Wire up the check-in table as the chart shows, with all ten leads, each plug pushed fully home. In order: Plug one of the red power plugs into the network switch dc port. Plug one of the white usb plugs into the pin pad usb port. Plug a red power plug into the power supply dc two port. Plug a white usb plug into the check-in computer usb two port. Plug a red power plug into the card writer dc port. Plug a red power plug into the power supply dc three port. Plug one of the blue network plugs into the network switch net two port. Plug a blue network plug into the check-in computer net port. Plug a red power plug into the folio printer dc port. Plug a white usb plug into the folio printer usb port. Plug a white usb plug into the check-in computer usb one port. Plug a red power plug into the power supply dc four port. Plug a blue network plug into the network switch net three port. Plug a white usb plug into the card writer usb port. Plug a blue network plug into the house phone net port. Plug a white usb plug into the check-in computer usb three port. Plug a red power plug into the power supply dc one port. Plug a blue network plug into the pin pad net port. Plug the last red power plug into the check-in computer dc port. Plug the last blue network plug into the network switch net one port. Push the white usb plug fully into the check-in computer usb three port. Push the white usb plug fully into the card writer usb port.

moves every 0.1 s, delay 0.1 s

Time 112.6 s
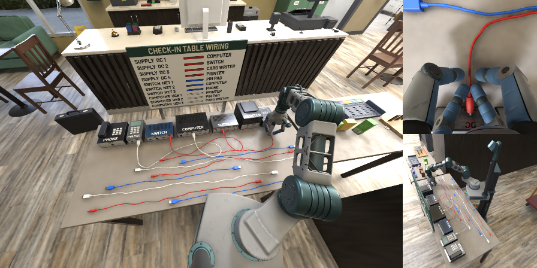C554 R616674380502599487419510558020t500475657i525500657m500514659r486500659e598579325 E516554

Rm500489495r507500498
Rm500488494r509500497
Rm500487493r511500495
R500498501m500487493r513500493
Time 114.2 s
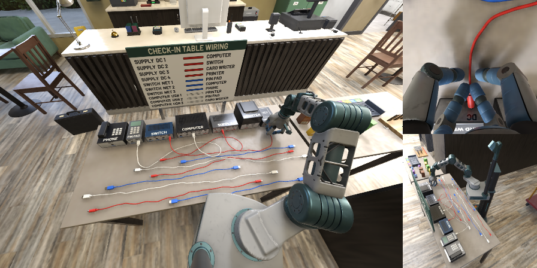C554 R616674382498599511420492559018t500475657i525500657m500511658r488500658e602573315 E516554

R497496503m500496499r505500499
R497497503m500495498r507500498
R498498504m500492496r510500496
R499499505m500490495r512500494
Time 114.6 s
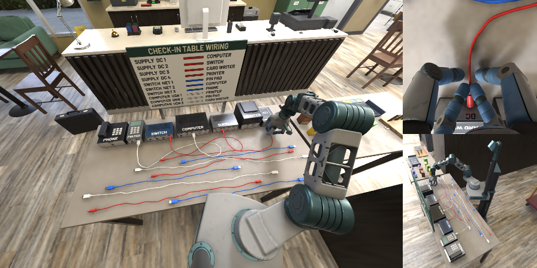C554 R616673381498599512419491559018t500475657i525500657m500512659r488500659e602572313 E516554

Rm500488493r512500493
Rt500499500m500505497r495500497
R498500504i501500500m500519498r481500497
R498500502m500522498r479500497
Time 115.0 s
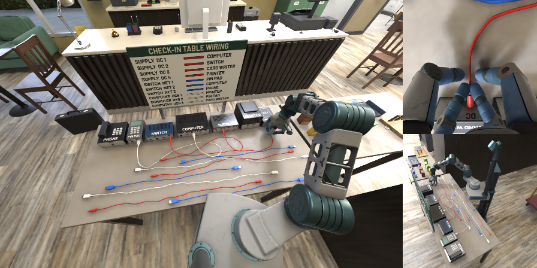C554 R616673381498599512419491559020t500474657i525500657m500513657r487500657e602572313 E516554

R499500498t500499500m500519499r481500499
R501499494498500500500i501500500m500504501r496500501
R503497496485500498500m500497501r503500502
R502496501473500495500m500494501
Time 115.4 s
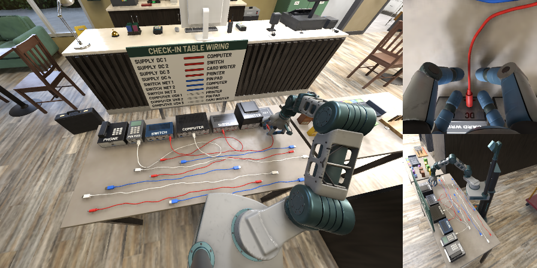C554 R616672380499600505419496559039t500473657i527500657m500531657r470500657e601573316 E516554

R497498504479500497500
R496499501491500499500r502500500
hold
R500500500
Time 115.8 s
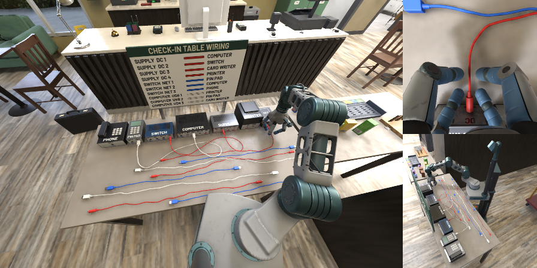C554 R616671380502599487419509558035t500473657i527500657m500527657r473500658e598578325 E516554

hold
R500502501
R500505501
R500506502
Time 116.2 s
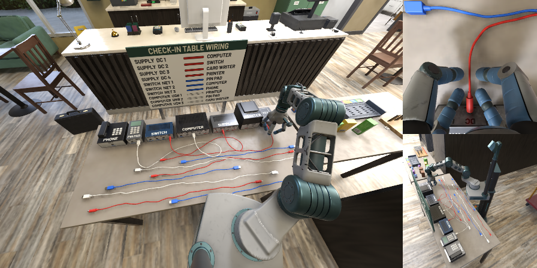C554 R616672380502599486419510558035t500473657i527500657m500527657r473500657e598579325 E516554

R500505502
R500502501500500499500
hold
hold
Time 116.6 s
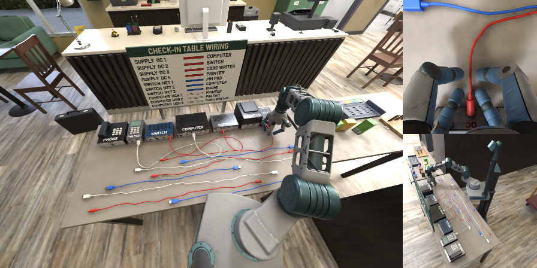C554 R616674380503599486419511558035t500473657i527500657m500527657r473500657e597580326 E516554

hold
Rm500494501r506500501
hold
Rm500494501r506500501
Rm500494500r506500500
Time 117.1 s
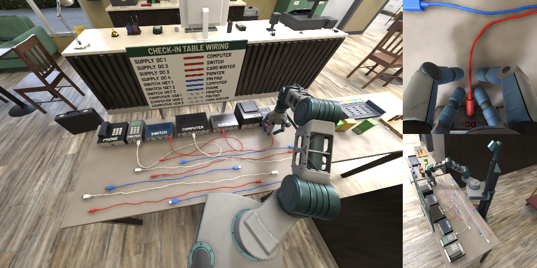C554 R616674381503599486419511558030t500473657i527500657m500522658r478500658e597579326 E516554

Rm500494500r506500500
Rm500494500r506500500
Rm500494500r506500500
Rm500494500r507500499
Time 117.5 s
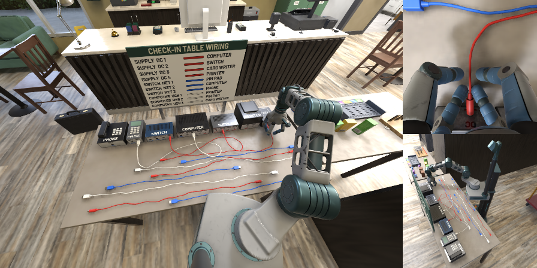C554 R616674381503599486419511558023t500473657i527500657m500515658r485500659e597579326 E516554

Rm500495499
Rr505500498
Rr508500497
Rm500494498r511500495
R500500500m500491497r511500495
R500498501m500490496r512500494
R500496502m500489495r513500493
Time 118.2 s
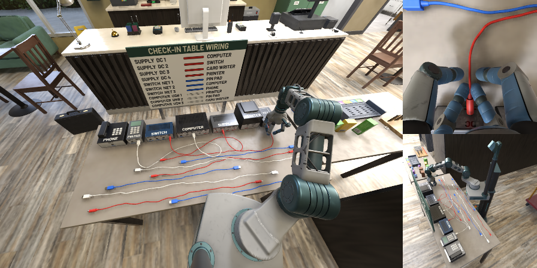C554 R616674381503599486419511558020t500473657i527500657m500512659r488500659e597580326 E516554

R499496502504500501500m500487494r513500493
R499496503508500501500m500487493
R499497503513500502500
R499500505516500503500e511487473
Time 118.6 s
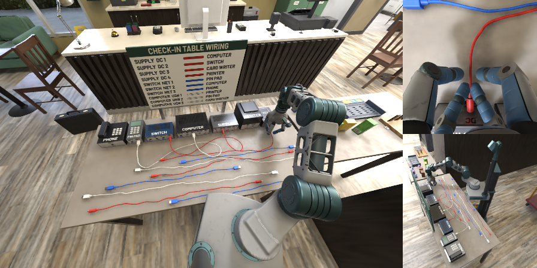C554 R616672381502600496419504559019t500473657i527500657m500511658r489500658e599576321 E516554

R498500506516500503500e510491476
R497500508513500502500m500499499r501500499e506495483
R496501511508499501500m500498498r502500499
R496501512504499501500m500497498
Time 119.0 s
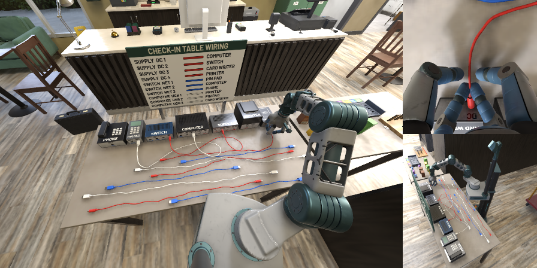C554 R616673383499599511420493559019t500473657i527500657m500511658r489500658e602573314 E516554

R497501510m500497498r505500498
R497500509m500498500r506500498
R498499504m500499501r508500497
R499497499
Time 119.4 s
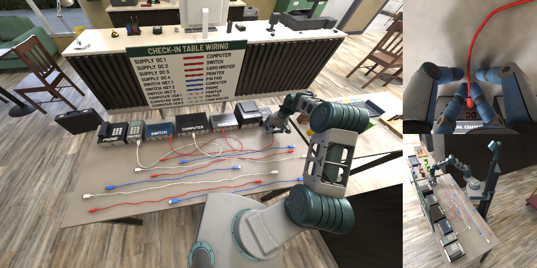C554 R615673383498599513420491559017t500473657i527500657m500509657r489500659e602573314 E516554

R499498498
R500499499m500500499r503500498
Rm500499498r504500497
Rm500499498
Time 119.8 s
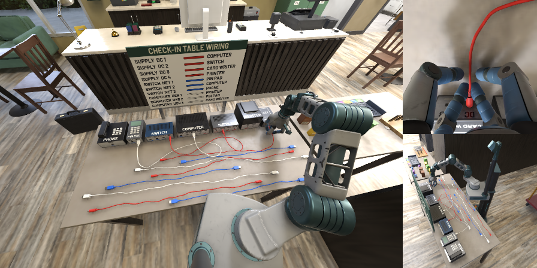C554 R615673382498599513419491558019t500473657i527500657m500511658r488500659e602573313 E516554

Rt500502500i498500500m500515499r488500498
R501499499m500518499r483500498
R501500498m500519499r482500498
R500500496m500511499r488500499
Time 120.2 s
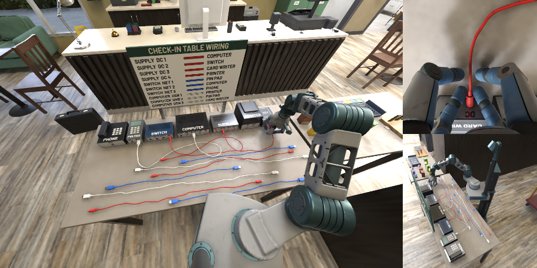C554 R616673382498599513419491558033t500475657i525500657m500526657r474500657e602572312 E516554

R500499495497500500500m500501500r499500500
R501497498485500497500m500496501r503500501
R501496502473500495500m500495501r505500501
R497498504479500497500
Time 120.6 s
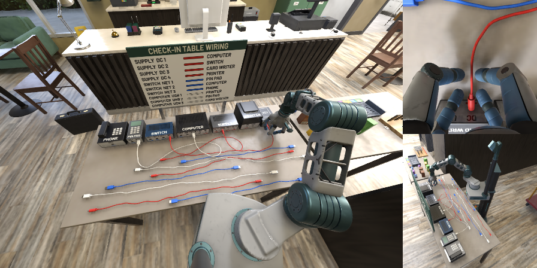C554 R616672381502600494419505559033t500475657i525500657m500527657r473500657e599576321 E516554

R497499500491500499500
hold
R499500500
hold
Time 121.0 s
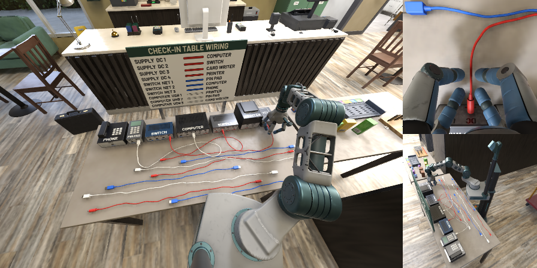C554 R616671380502599486419510558031t500475657i525500657m500525657r475500657e598579325 E516554

R500501500
R501502500
hold
hold
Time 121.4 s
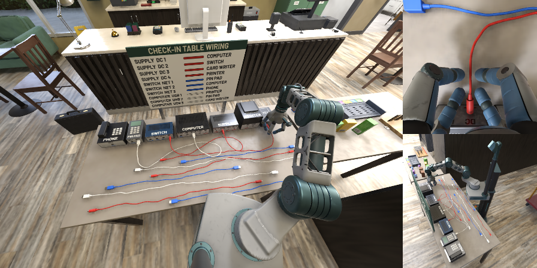C554 R616672381502599486419510558031t500475657i525500657m500525657r475500657e598579325 E516554

hold
R500500500m500494501r506500501
hold
Rr506500500
Rm500494500r506500500
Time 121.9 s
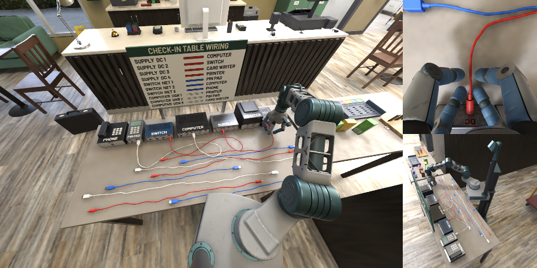C554 R616672381502599486419510558026t500475657i525500657m500520658r481500658e597579325 E516554

Rm500494500r506500500
Rm500494500r506500500
Rm500494499r506500500
Rm500494499r505500499
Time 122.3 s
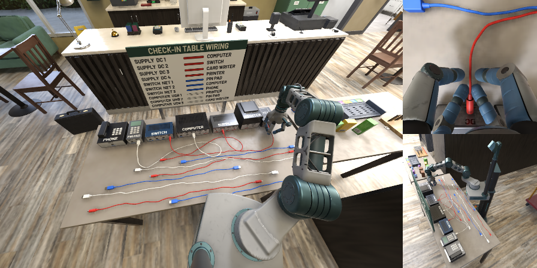C554 R616672381502599486419510558020t500475657i525500657m500514659r487500658e597579325 E516554

Rm500495499
Rr504500499
Rr507500498
Rr509500497
Rr511500495
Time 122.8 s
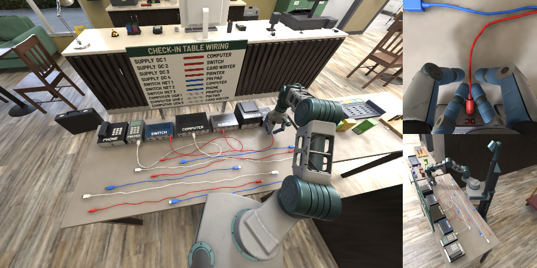C554 R616672381502599486419510558019t500475657i525500657m500513659r489500659e597579325 E516554

R500499500r512500494
R500498501
R500498501502500500500m500495498
R500499502506500501500m500493496
R500499502510500502500m500490495
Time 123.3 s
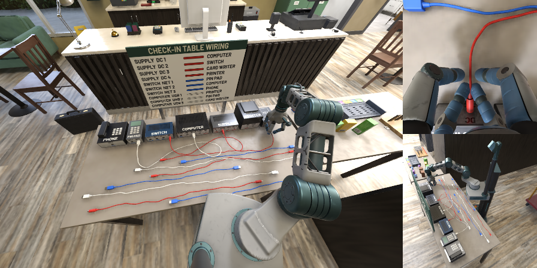C554 R616672381502599489419508558018t500475657i525500657m500512659r490500659e598578324 E516554

R499500503512500502500m500489494r510500494
R499500504514500502500m500487493r509500495
R499500505514500502500r508500495
R498500507511500502500
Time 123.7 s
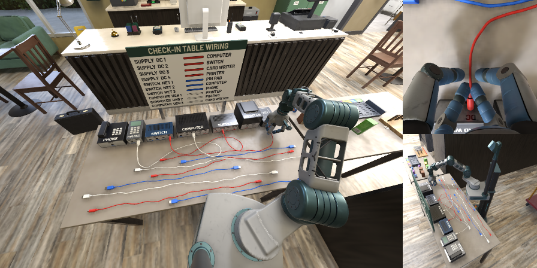C554 R616672382500600505419497559017t500475657i525500657m500511658r490500658e601573316 E516554

R497500509507500502500
R496500511504499501500
R497500511m500497499r500500501
R497500511m500495499
